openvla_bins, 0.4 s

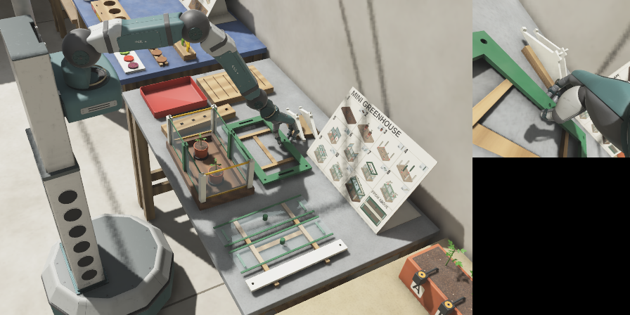R 182 -69 1865, 6 83 55, 92 -26 29, 24, tips 13 28 125, 24 66 124, 3 68 124. Base. Camera 1233, 5 -73 -68

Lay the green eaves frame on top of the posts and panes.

129 121 121 126 126 128 25 128 128 128 128 128 128 128 128 128 128 128 128
